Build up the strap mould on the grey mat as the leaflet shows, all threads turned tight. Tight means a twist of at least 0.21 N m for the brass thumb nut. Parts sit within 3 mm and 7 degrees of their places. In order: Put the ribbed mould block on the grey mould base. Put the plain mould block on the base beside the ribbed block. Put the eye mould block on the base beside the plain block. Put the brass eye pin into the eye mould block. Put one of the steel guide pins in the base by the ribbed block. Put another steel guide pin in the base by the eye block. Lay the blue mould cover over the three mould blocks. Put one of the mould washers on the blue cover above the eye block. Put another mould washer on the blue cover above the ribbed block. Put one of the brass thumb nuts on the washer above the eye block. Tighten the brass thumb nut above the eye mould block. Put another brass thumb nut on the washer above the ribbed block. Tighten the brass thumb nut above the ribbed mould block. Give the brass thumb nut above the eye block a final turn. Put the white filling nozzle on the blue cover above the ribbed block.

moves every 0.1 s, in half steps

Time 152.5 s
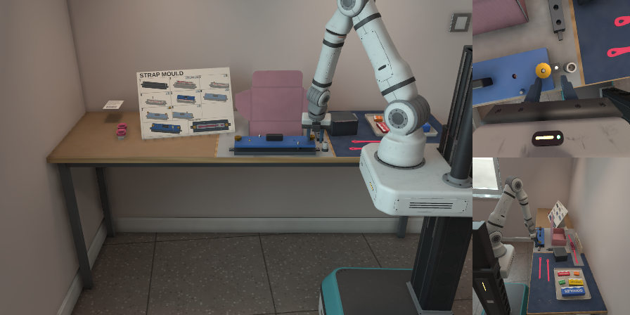C527 R579699672505594533599500485038e596556632

R508498558
R521498545
R529498530
R539498517
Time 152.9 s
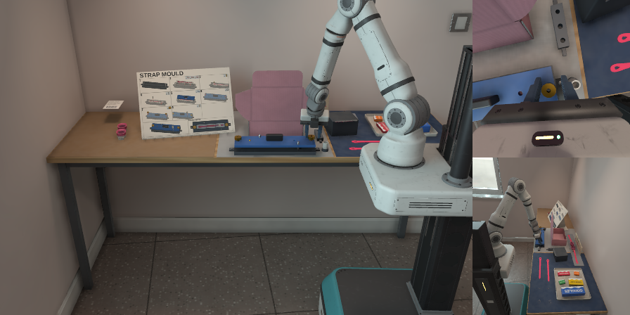C527 R579698684504594534599501485039e599557636

R542500495
R533500474
R520502461
R509502444
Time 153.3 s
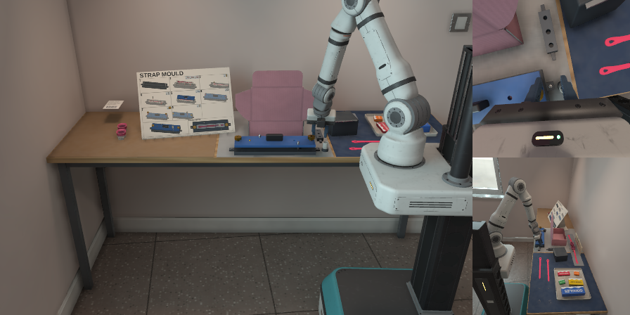C527 R586698683506593535599500483037e601556636

R491504438
R471504454
R464504475
R456504490
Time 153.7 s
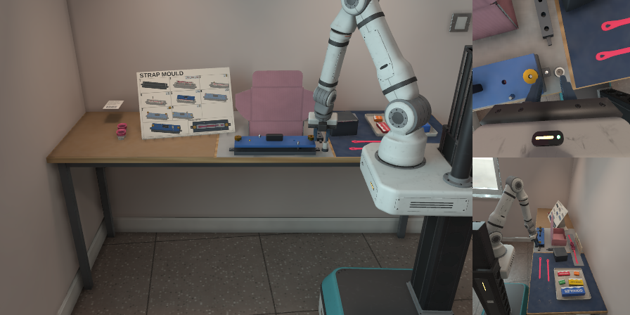C527 R585698673506594534599499483036e599555632

R452504511
R465504536
R485500551
R502498560
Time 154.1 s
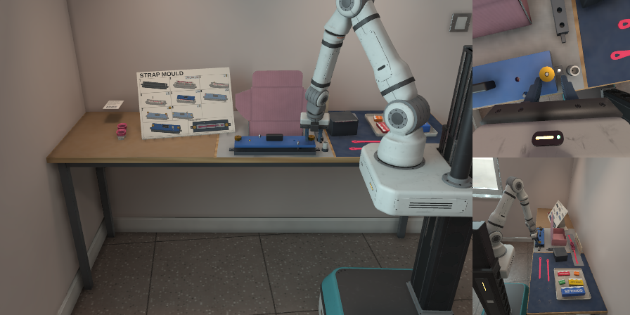C527 R577699675504594533599500486039e596556633

R516498549
R526498533
R536498520
R542500502
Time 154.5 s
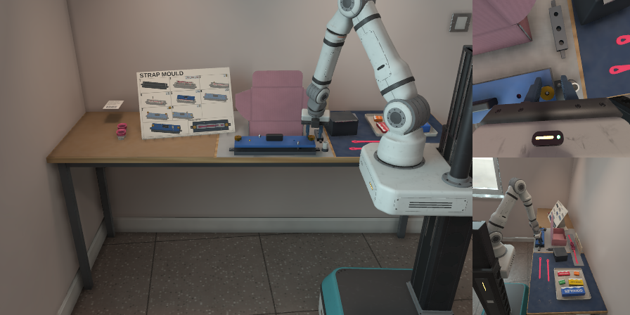C527 R581699684504594534599501485039e599557637

R541500485
R534502475
R524502460
R508502442
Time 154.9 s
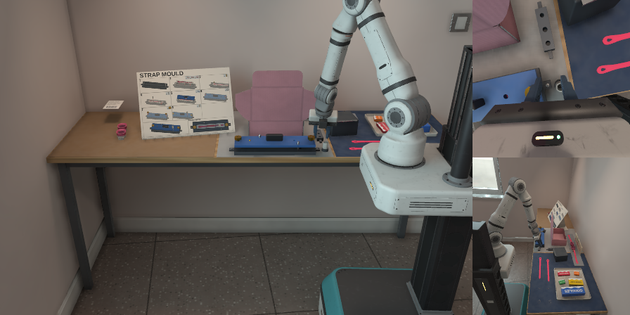C527 R587699681505594535599501484038e602556637

R485502440
R467502452
R451500475
R442500501
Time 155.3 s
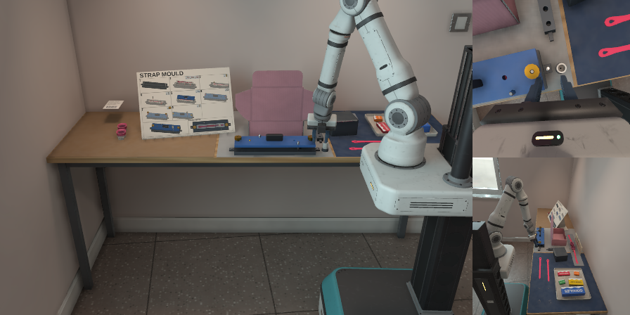C527 R582699671505594534599500484038e597555632

R455500524
R477500542
R493500542
R497500525
